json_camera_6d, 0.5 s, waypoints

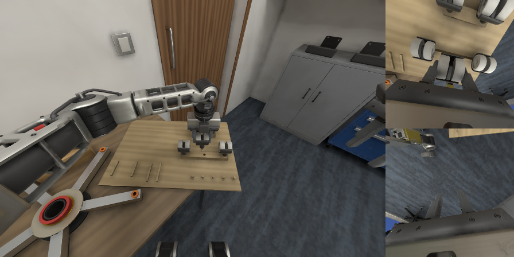R 360 47 265, 0 69 72, -11 -72 69, 37. L 38 44 519, 0 73 68, 100 1 -1, 49. Base. Head 0 46. Camera 525, 0 -69 -72
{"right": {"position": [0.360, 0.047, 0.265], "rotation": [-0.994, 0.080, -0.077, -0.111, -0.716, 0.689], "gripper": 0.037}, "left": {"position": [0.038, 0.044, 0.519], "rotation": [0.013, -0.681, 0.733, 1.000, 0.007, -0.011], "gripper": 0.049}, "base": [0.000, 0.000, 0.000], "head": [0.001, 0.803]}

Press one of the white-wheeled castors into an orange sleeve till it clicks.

{"right": {"position": [0.359, 0.047, 0.265], "rotation": [-0.994, 0.079, -0.077, -0.110, -0.717, 0.689], "gripper": 0.037}, "left": {"position": [-0.152, 0.029, 0.447], "rotation": [-0.303, -0.614, 0.729, 0.953, -0.222, 0.209], "gripper": 0.039}, "base": [0.000, 0.000, 0.000], "head": [0.001, 0.803]}
